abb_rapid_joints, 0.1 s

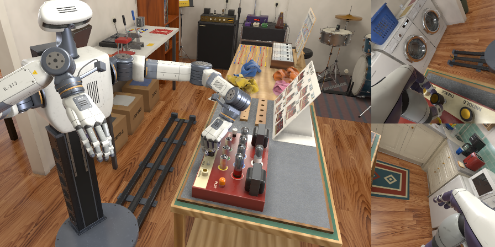R joints 106 45 -72 111 77 -98 62, 524 -167 334, 0 0 -100, 100 0 0, 96, tips 15 -12 123, 21 106 124, 4 106 125, -13 107 122, -28 104 102. L joints 82 51 -78 78 119 -82 -73, 564 255 120, 1 0 -100, 14 99 0, 10, tips 16 -29 124, 15 -63 126, 7 -45 63, -10 -43 56, -22 -42 51. Torso joints 703. Base. Camera 1146 -461 788, -61 61 -51, 70 71 2
T_ROB_R: MoveAbsJ [105.7,45.3,-71.5,110.9,77.1,-98.0,62.2], vmax, fine, tool0;
T_ROB_R: g_MoveTo 96.0;
T_ROB_R: Set_thumb [14.9,-12.0,123.1];
T_ROB_R: Set_index [21.1,105.7,124.2];
T_ROB_R: Set_middle [4.0,106.3,125.3];
T_ROB_R: Set_ring [-12.5,106.7,121.6];
T_ROB_R: Set_little [-28.1,104.4,102.2];
T_ROB_L: MoveAbsJ [81.5,51.4,-78.0,78.2,118.8,-82.2,-73.1], vmax, fine, tool0;
T_ROB_L: g_MoveTo 9.7;
T_ROB_L: Set_thumb [15.8,-29.2,124.4];
T_ROB_L: Set_index [15.2,-62.8,125.5];
T_ROB_L: Set_middle [6.9,-44.9,62.5];
T_ROB_L: Set_ring [-10.1,-43.3,55.7];
T_ROB_L: Set_little [-22.0,-41.9,50.9];
Set_torso [703.5];
Set_base [0.0,0.0,0.0];

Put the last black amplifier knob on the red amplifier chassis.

T_ROB_R: MoveAbsJ [105.7,45.3,-71.5,110.9,77.1,-98.0,62.3], vmax, fine, tool0;
T_ROB_L: MoveAbsJ [80.0,49.6,-78.1,76.9,118.1,-81.5,-74.8], vmax, fine, tool0;
T_ROB_L: g_MoveTo 0.0;
T_ROB_L: Set_thumb [17.0,-40.9,121.4];
T_ROB_L: Set_index [17.0,-52.6,122.4];
T_ROB_L: Set_middle [6.8,-45.1,63.2];
T_ROB_L: Set_ring [-10.2,-43.5,55.4];
T_ROB_L: Set_little [-21.4,-41.5,51.0];
Set_base [0.0,0.1,0.0];
